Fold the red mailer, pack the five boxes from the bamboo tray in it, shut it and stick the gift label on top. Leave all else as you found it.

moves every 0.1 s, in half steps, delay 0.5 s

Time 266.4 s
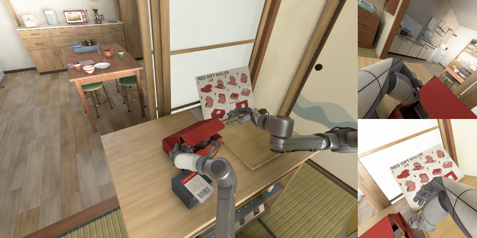C537 R563628420421556526525491596039t514523634i525579635m507578635r489544571e678632383 L499640381484540590598501517001t517461635i527443636m506445634r489454560e525652260

R391492422525466450500e352440525
R391508420524468456500e355452506
R397516423520470460500e365460490
R429534444514480472500e408482484
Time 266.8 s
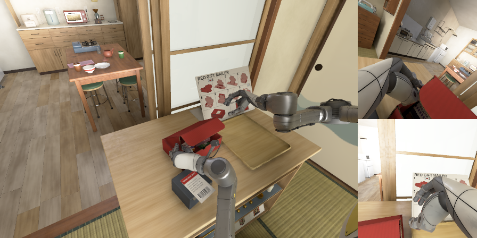C537 R556612416445580522488466593040t514523634i526579635m507578635r489544571e670609404 L499640381484540590598501517001t517461635i527443636m506445634r489454560e525652260

R465552471506490487500e461510484
R493558491502496498500e498526488
R502548500
R502528500
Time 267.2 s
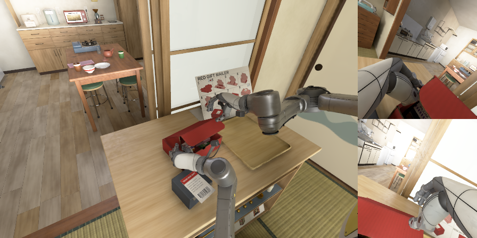C537 R535612401470591527454461579040t514523634i526579635m507578635r489544571e641596409 L499640381484540590599500517001t516461635i527443636m506445634r489454560e525652260

R502512500
R502502500 Lt504481493i497511496m500501499
hold
R502500500500500500500
